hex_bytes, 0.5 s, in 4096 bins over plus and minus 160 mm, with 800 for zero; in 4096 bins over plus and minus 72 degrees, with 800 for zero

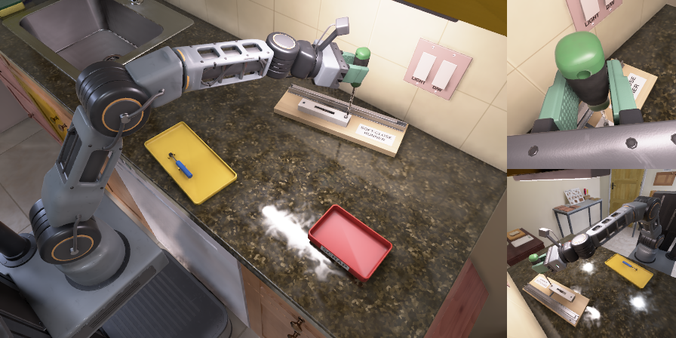R 216 494 637, 95 30 13, 13 1 -99, 30. Base. Camera 686, -2 80 59, 100 3 0

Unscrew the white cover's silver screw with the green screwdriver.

7C27EF8164F17EE8FAFEB800800800
